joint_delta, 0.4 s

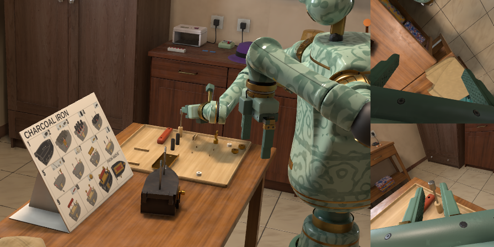R joints 56 63 -87 112 44 -135 -8, 461 -487 912, 47 -85 -26, -88 -48 -1, 28. L joints -18 96 50 131 -117 131 -163, 315 363 1117, 0 -1 -100, -30 96 -1, 110. Torso joints 325. Base. Camera 499 1714 1635, -1 -94 -33, -100 -1 6

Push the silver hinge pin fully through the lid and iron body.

R508501491484482530484500 L500501500500501499501500 B500500500
